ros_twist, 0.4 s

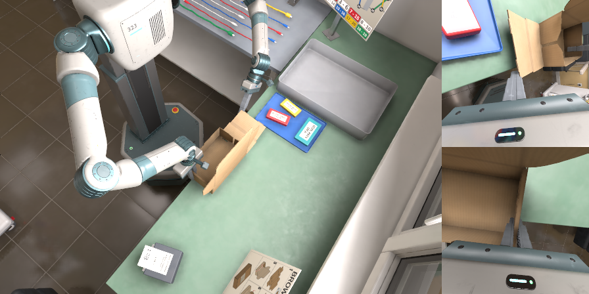R 506 -183 851, 11 0 -99, 6 -100 0, 9. L 445 211 833, 19 -64 -75, 0 -76 65, 0. Base. Camera 851 -450 2123, -25 32 -91, 74 67 4

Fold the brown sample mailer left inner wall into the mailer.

right_twist: {linear: {x: 0.000, y: 0.000, z: 0.000}, angular: {x: 0.00, y: 0.00, z: 0.00}}
right_gripper: {position: 0.005}
left_twist: {linear: {x: 0.032, y: -0.082, z: 0.154}, angular: {x: -0.06, y: 0.00, z: 0.01}}
left_gripper: {position: 0.013}
cmd_vel: {linear: {x: 0.000, y: 0.000}, angular: {z: 0.000}}
